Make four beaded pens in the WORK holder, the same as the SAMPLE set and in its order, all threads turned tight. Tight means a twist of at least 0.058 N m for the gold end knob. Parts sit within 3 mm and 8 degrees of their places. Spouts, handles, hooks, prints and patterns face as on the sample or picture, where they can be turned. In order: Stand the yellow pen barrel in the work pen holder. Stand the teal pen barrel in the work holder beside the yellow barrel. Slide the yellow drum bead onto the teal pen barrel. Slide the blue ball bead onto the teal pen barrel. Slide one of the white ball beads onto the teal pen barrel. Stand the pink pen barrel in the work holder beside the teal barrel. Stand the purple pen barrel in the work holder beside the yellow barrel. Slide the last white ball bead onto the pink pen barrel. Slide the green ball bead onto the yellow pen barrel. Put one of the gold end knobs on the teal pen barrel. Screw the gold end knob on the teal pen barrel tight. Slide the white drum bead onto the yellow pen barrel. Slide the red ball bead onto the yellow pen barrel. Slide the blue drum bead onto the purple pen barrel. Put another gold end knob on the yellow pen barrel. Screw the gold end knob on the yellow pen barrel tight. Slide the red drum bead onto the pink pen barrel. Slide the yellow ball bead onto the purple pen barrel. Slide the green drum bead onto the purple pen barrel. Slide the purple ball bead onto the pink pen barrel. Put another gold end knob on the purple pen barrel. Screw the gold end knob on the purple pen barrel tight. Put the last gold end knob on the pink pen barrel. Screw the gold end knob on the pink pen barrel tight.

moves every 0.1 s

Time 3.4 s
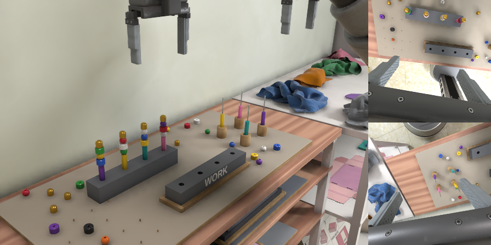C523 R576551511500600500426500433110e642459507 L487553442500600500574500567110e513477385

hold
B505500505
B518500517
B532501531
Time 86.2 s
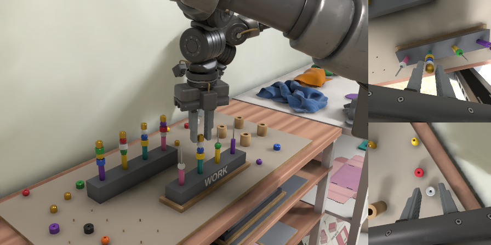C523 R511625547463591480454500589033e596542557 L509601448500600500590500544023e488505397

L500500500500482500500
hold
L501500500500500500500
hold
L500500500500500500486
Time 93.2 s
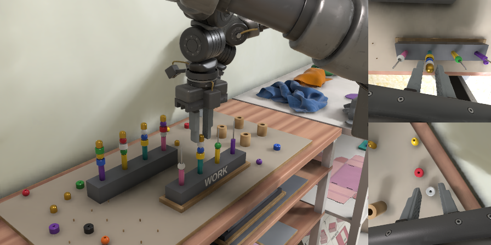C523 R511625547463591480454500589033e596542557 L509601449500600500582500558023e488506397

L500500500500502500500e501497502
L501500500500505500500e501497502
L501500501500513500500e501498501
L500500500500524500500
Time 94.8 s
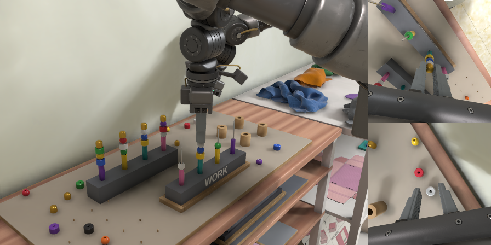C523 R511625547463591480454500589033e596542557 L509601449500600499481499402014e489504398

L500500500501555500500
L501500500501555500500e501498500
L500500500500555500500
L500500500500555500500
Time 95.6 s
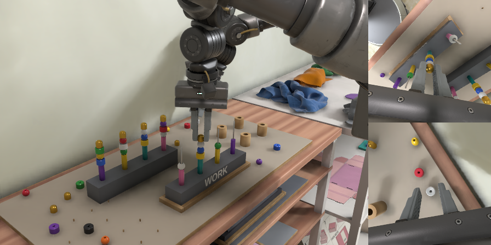C523 R511625547463591480454500589033e596542557 L509601449500600499403500524014e489503398

L500500500500555499500
L500500500501555500500
L500500500501555500500e500500499
L500500500500555500500
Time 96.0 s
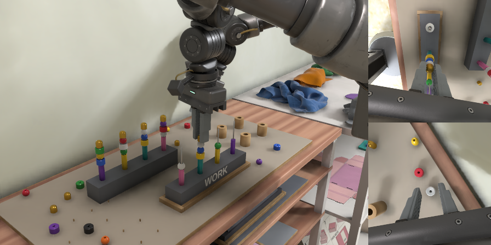C523 R511625547463591480454500589033e596542557 L509601448500600500451500587014e489503398

L500500501500546500500
L501500501500531500500
L500500500500521500500e501497501
L500500500500519500500
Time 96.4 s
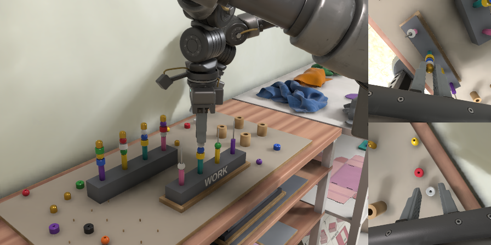C523 R511625547463591480454500589033e596542557 L509601449500600500501500600014e489502399

L500500500500518500500
L500500500500518500510
L500500500500516500509
L500500500500513500500
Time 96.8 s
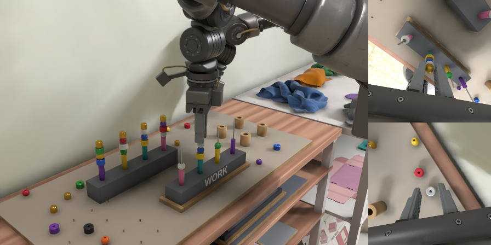C523 R511625547463591480454500589033e596542557 L509601449500600500527500596024e489502399

L501500500500494500500
L501499500500467500500e500500499
L500499500500450500500
L500500500500445500500e500499499
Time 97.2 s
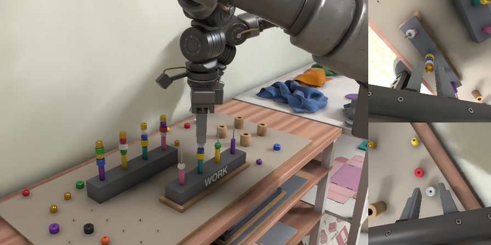C523 R511625547463591480454500589033e596542557 L509601449500600500491500600023e489503398

L500500500500445500500
L500500500500445500500
L500500500500446500500e500500499
L500500500500445500500
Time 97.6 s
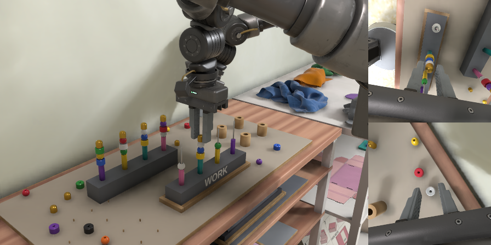C523 R511625547463591480454500589033e596542557 L509601449501600500422501562023e489503398

L500500500500445501500
L501500500500445501500e500500500
L501500500500445500500
L500499500500445500500
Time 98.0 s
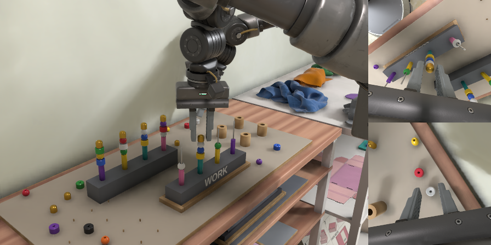C523 R511625547463591480454500589033e596542557 L509601449500600500401500486023e489503398

L500499500500445500500e500500500
L500500500500446500500
L500500500500445500500
L500500500500445500500e501500502
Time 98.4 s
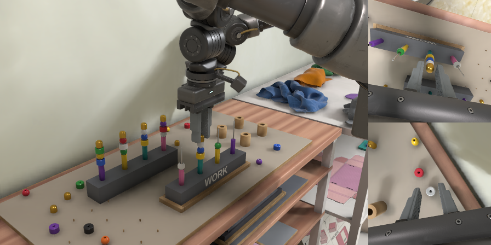C523 R511625547463591480454500589033e596542557 L509601449500600500442500419023e489504398

L500500500499445500500
L501500500499446500500
L501500500500445500500e500501500
L500500499500445500500
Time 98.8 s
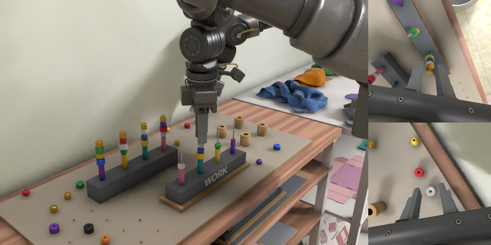C523 R511625547463591480454500589033e596542557 L509601449500600500520500402023e489504398

L500500500500446500500
L500500500500445500500e501499501
L500500500500445501500
L500499500499445500500
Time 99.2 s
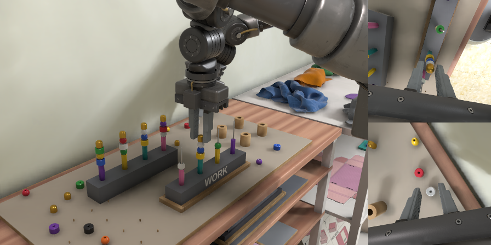C523 R511625547463591480454500589033e596542557 L509601449500600500584500446023e489504398

L501500500500445500500
L500500500500445500500e500501500
L500500500500446500500
L500499500500446500500
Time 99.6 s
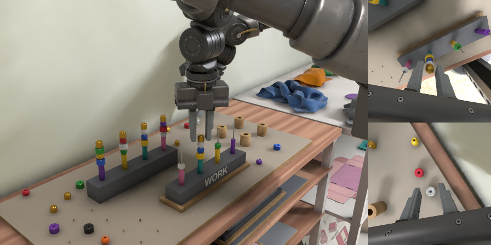C523 R511625547463591480454500589033e596542557 L509601449500600500597500525023e488505398

L500500500500460500500
L500500500500481500500
L500500500500495500500
hold
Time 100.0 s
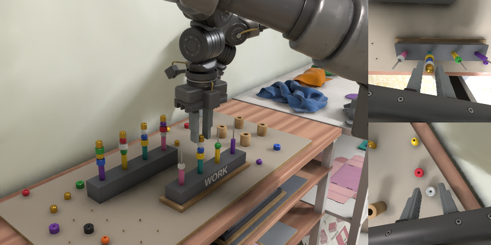C523 R511625547463591480454500589033e596542557 L509601449500600500581500558023e488506397

L501500500500501500486
L501500500500502500500e502495502
L501499500500505500500e502496502
L500499500500513500500e501498501
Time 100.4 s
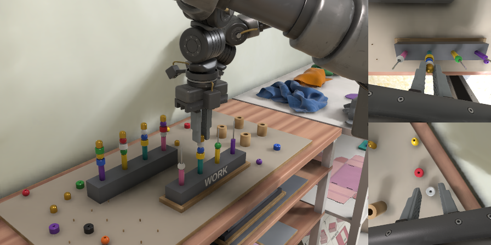C523 R511625547463591480454500589033e596542557 L509601449500600500583500555015e489505398

L500499500500524500500
L500500500500537500494
L500500500500548500500
L500500500500553500500e500498499
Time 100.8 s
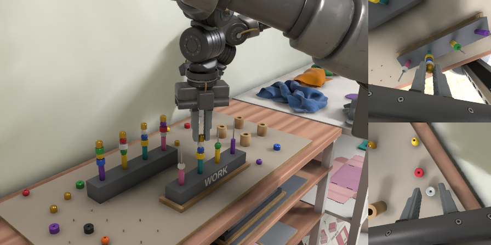C523 R511625547463591480454500589033e596542557 L509601449500600500600500507014e488505398

L500500500500554500500
L500499500500554500500
L500499500500555500500e500498499
L500500500501555500500
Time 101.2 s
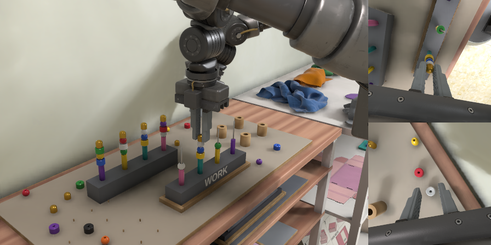C523 R511625547463591480454500589033e596542557 L509601449501600499574499433014e489504398

L500500500501556500500e501498500
L500500500500556500500
L500500501500555500500
L501500501501555500500e501499500
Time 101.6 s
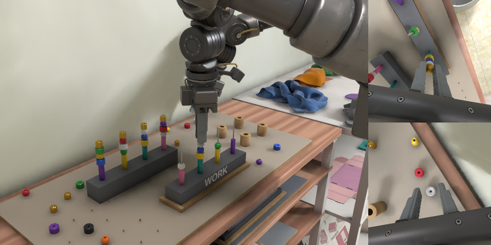C523 R511625547463591480454500589033e596542557 L509601449500600499502499400014e489504398

L500500500501555500500
L500499500501555500500
L500499500500555500500e500499499
L500500500500555500500
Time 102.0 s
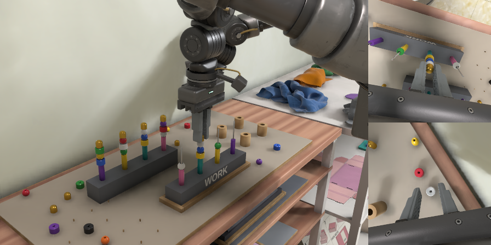C523 R511625547463591480454500589033e596542557 L509601449500600500428500431014e489504398

L501500500500555500500e501498501
L501500500500554500500
L500500500500554499500
L500500500500555499500e500499499
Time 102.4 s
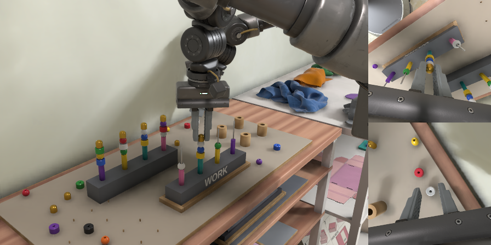C523 R511625547463591480454500589033e596542557 L509601449500600499400500504014e489504398

L500500500500556499500
L501499500500555500500
L501499500500555500500e501498500
L500500500500555499500
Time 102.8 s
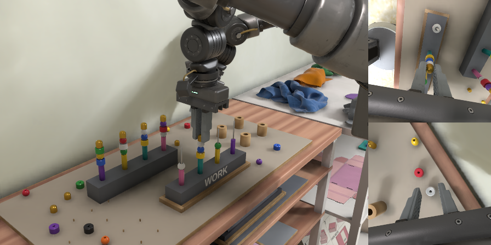C523 R511625547463591480454500589033e596542557 L509601449499600500435500576014e489503398

L500500500500555499500
L500500500500555500500e501498500
L501500500500555500510
L501499500500544500509
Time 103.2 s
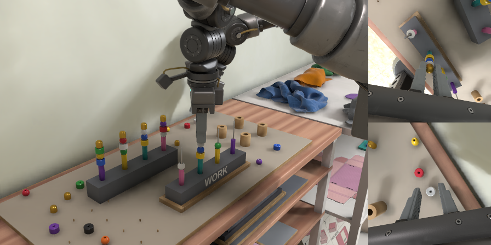C523 R511625547463591480454500589033e596542557 L509601449500600500511500599014e490503398

L500499500500526500500
L500500500500507500500
L500500500500492500500
L500500500500484500500e501498501
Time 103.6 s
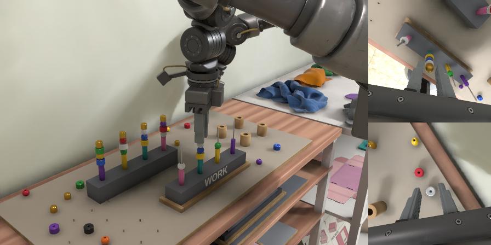C523 R511625547463591480454500589033e596542557 L509601449500600500527500596023e489503398

L500500500500482500500
L500500500500482500500
L500500500500482500500
L500500500500473500500
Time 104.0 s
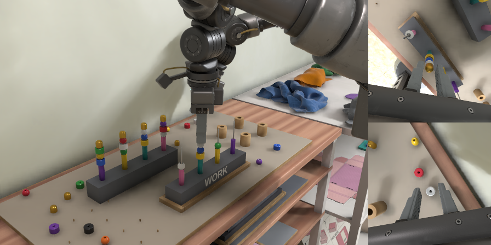C523 R511625547463591480454500589033e596542557 L509601449500600500501500600023e489503398

L500500500500459500500e500499500
L501499500500451500500
L501499500500448500500
L500500500500447500500e500500500
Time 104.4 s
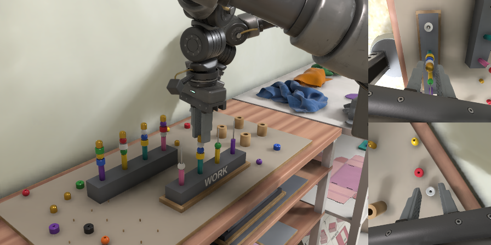C523 R511625547463591480454500589033e596542557 L509601449500600500438500579023e489503398

L500500500500447500500
L500500500500448500500
L500500500500447500500e500501500
L500500500500447500500
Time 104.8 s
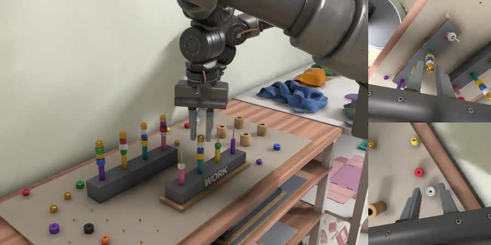C523 R511625547463591480454500589033e596542557 L509601449500600500401500512023e489503398

L500500500500447501500
L501500500500447501500e500499501
L501500500500447500500
L500500500500447500500
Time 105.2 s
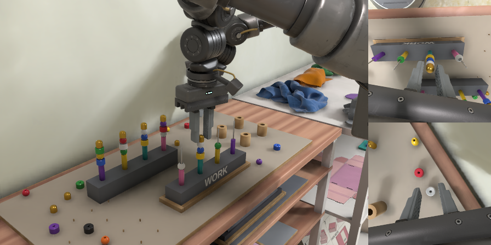C523 R511625547463591480454500589033e596542557 L509601449500600500422500438023e489503398

L500500500500448500500e500500500
L500500500500448500500
L500499500500447500500
L500500500500447500500e500500500
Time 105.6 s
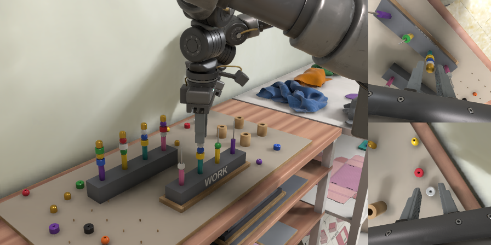C523 R511625547463591480454500589033e596542557 L509601449500600500488500401023e489504398

L500500499500447500500
L500500500500448500500
L501500500500447500500
L500500500500447500500e501499502
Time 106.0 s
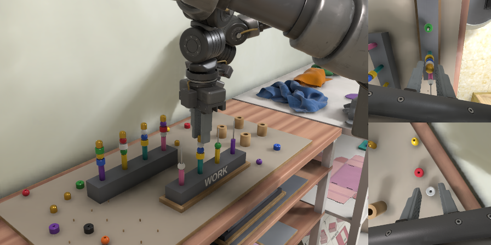C523 R511625547463591480454500589033e596542557 L509601449500600500561500421023e488505397

L500499500500447500500
L500499500500461500500
L501500500499482500500
hold
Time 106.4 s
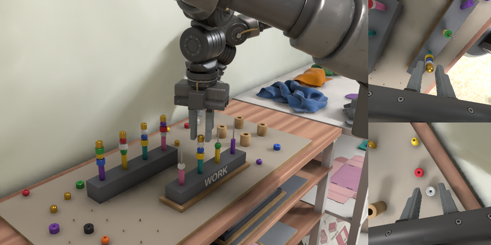C523 R511625547463591480454500589033e596542557 L509601449500600500594500465023e489505398

L500500500500500500500
hold
L500500500500500500486
L500500500500502500500
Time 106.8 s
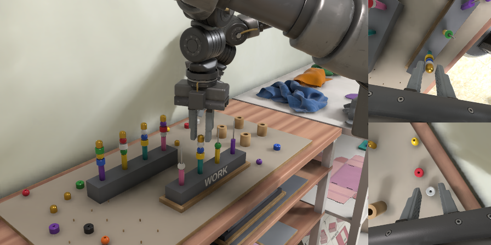C523 R511625547463591480454500589033e596542557 L509601449500600500594500466023e488505398

L500499500500505500500
L500499500501513500500
L500500500501524500500
L500500499500536500494e501498500
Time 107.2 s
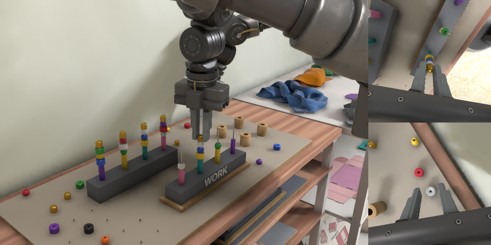C523 R511625547463591480454500589033e596542557 L509601449500600500585500448014e488505397

L500500500500546500500
L500500500500551501500
L500500500500553501500e501498501
L500500500500544500500
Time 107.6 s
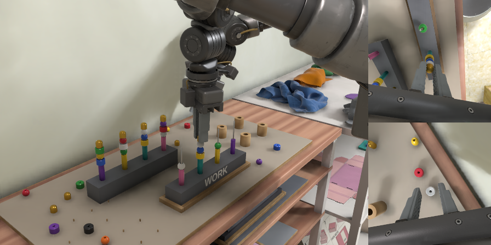C523 R511625547463591480454500589033e596542557 L509601449500600500529500404014e489504397

L500500500500530500500
L500500500500497500500
hold
hold
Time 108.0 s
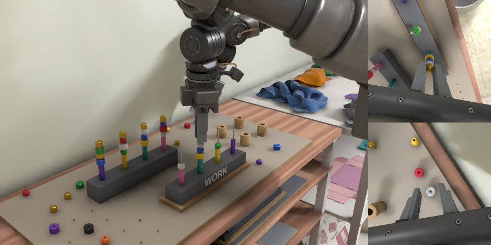C523 R511625547463591480454500589033e596542557 L509601449500600500517500402014e489505397

hold
hold
L500500500500508500500
L501500500500518500500
